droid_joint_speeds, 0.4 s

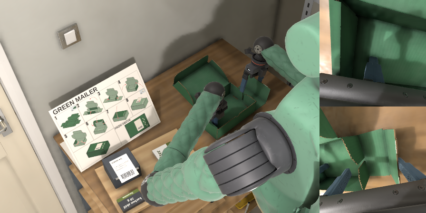R joints 12 24 -10 96 40 -102 5, 690 -328 78, -5 24 -97, 17 -96 -24, 110. L joints 30 13 -62 89 33 -90 68, 638 -97 15, 1 -5 -100, 15 -99 5, 0. Torso joints 917. Base. Camera -336 614 1515, 60 -28 -75, -49 -87 -7

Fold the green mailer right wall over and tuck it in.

[-0.01, -0.01, -0.20, -0.10, -0.31, 0.18, 0.05, 0.00, 0.00, 0.00, 0.00, 0.00, 0.00, 0.00, 0.00, 1.00, 0.000, 0.000, 0.000, 0.000]
